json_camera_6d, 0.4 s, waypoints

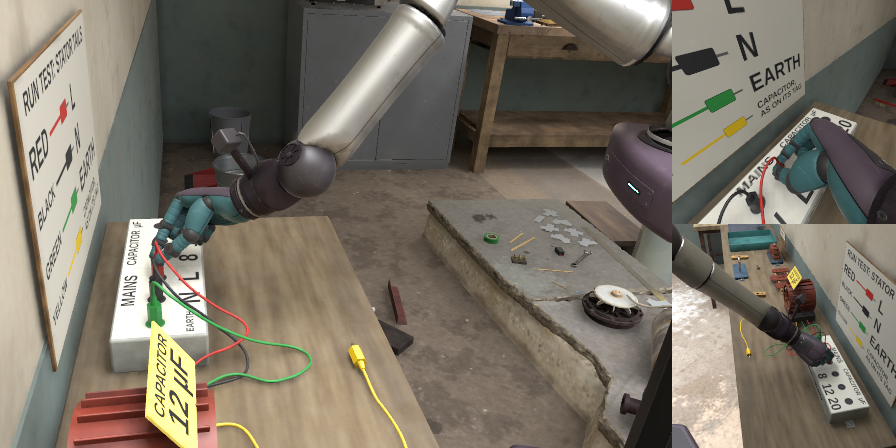R -240 40 845, -61 79 -7, -59 -40 70, 0, tips 16 36 124, 16 54 125, 6 45 63, -10 42 56, -22 41 51. Camera 509, 7 -90 -44
{"arm": {"position": [-0.240, 0.040, 0.845], "rotation": [-0.524, -0.471, -0.710, -0.592, -0.398, 0.701], "gripper": 0.000, "thumb": [0.016, 0.036, 0.124], "index": [0.016, 0.054, 0.125], "middle": [0.006, 0.045, 0.063], "ring": [-0.010, 0.042, 0.056], "little": [-0.022, 0.041, 0.051]}}

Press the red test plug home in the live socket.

{"arm": {"position": [-0.227, 0.029, 0.848], "rotation": [-0.528, -0.468, -0.708, -0.594, -0.393, 0.702], "gripper": 0.006, "thumb": [0.016, 0.028, 0.124], "index": [0.016, 0.062, 0.125], "middle": [0.006, 0.044, 0.064], "ring": [-0.010, 0.040, 0.057], "little": [-0.021, 0.041, 0.052]}}
